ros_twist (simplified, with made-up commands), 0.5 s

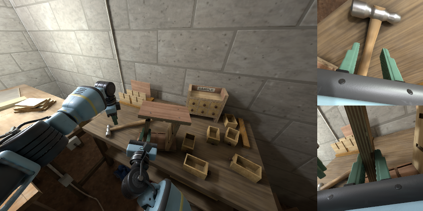R 545 25 949, 99 -15 0, -15 -98 -15, 18. L 690 214 901, 0 -1 -100, 96 27 0, 40. Base. Head -4 35. Camera 201 -6 1331, 82 -6 -57, -7 -100 0

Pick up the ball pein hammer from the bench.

right_twist: {linear: {x: 0.000, y: 0.000, z: 0.000}, angular: {x: 0.00, y: 0.00, z: 0.00}}
right_gripper: {position: 0.000}
left_twist: {linear: {x: 0.001, y: 0.001, z: -0.017}, angular: {x: 0.01, y: -0.01, z: 0.00}}
left_gripper: {position: 0.040}
cmd_vel: {linear: {x: 0.000, y: 0.000}, angular: {z: 0.000}}
head: {pan: 0.00, tilt: 0.00}
